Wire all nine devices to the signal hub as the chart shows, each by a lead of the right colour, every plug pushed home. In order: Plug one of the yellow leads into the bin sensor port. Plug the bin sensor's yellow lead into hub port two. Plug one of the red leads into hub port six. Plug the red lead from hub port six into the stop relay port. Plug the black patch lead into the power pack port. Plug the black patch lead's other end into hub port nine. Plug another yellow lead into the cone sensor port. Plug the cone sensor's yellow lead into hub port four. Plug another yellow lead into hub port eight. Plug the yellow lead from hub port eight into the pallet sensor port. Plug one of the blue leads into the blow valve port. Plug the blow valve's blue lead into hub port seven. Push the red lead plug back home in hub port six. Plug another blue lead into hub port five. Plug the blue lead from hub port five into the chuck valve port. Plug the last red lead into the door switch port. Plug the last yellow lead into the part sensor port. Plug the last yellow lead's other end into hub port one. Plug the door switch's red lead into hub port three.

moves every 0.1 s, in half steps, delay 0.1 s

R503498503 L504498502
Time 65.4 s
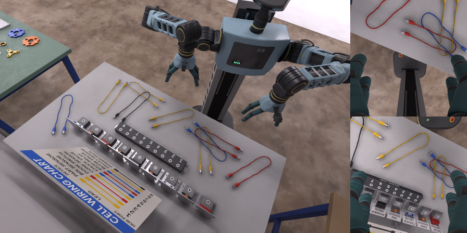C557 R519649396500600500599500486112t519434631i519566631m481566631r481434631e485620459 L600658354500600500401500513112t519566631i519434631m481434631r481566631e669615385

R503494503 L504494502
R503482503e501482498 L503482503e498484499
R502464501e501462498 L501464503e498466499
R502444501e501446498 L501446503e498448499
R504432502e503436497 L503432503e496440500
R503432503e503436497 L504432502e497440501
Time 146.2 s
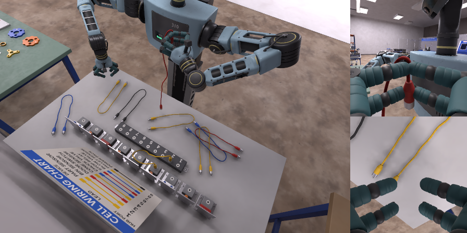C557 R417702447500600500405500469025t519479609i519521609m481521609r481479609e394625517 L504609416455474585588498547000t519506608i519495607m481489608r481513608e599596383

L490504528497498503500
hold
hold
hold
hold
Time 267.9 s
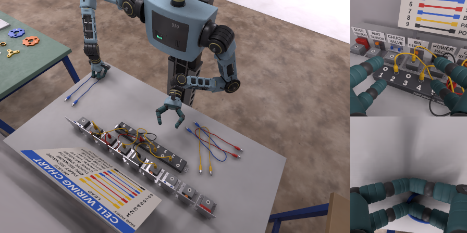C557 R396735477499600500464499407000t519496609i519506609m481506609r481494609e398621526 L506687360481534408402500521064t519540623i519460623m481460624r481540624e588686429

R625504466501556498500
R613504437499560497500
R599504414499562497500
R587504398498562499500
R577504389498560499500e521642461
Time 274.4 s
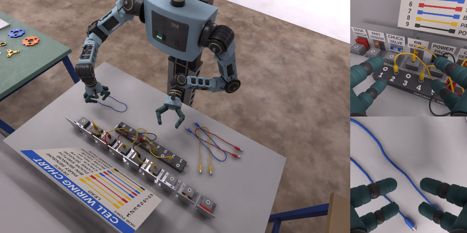C557 R406719416505600499413504450025t519479609i519521609m481520609r481480609e404664493 L506687359480534408402500521064t519540623i519460623m481460624r481540624e588686429

R433484535493432506500
R441486536495430507500
R446500536499432508500
R451516534502436510500
R462532528505450509500
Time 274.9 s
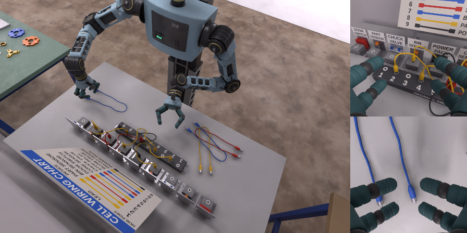C557 R393717423503600497446499416025t519479609i519521609m481520609r481480609e399657500 L506687360481534408402500521064t519540623i519460623m481460624r481540624e588686429

R474540520504468506500
R486532512503484503500
R493518506
hold
hold
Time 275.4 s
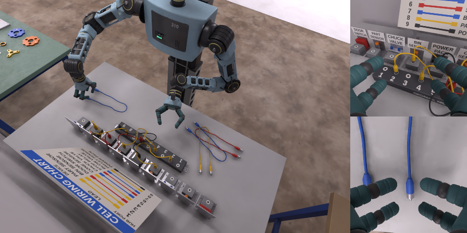C557 R388723427500600500462500407025t519479609i519521609m481520609r481480609e399656502 L506687359481534408402500521064t519540623i519460623m481460624r481540624e588686429

hold
R502512501500498500500
R503526499
R503542499500496500500
R503550497500494500500
R503548499
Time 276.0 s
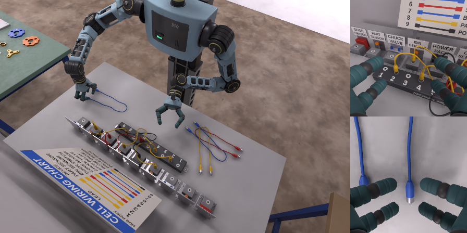C557 R388726426500600500463500407025t519479609i519521609m481520609r481480609e400658501 L506687360481534408402500521064t519540623i519460623m481460624r481540624e588686429

R503540499
R502528501
R502518501t500505500i500495500m500495500r500505500
R503510499
R502506501t500505500i500495500m500495500r500505500
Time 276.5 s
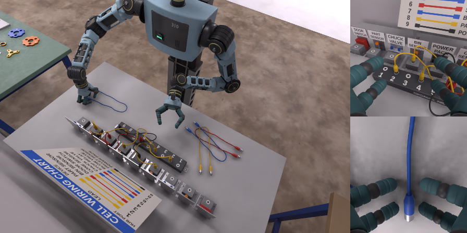C557 R388734426501600500465500406024t519480610i519520609m481520609r481480609e401661499 L506687359481534408402500521064t519540623i519460623m481460624r481540624e588686429

R502504501t500505500i500495500m500495500r500505500
Rt500505500i500495500m500495500r500505500
R500504500t500505500i500495500m500495500r500505500
Rt500505500i500495500m500501500r500499500
R502506501t500505500i500495500r500499500
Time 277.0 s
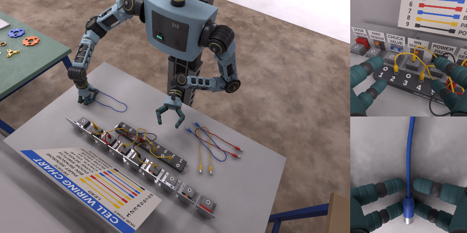C557 R388735426500600500465500406008t519488609i519512609m481514609r481486609e402661499 L506687360481534408402500521064t519540623i519460623m481460624r481540624e588686429

Rt500505500i500495500
R501506503t500505500i500495500
Rt500502499i500497498m500497499r500503499
R501508503t500506495i500490493m500490494r500510494
Rt500509491i500485487m500484488r500516488
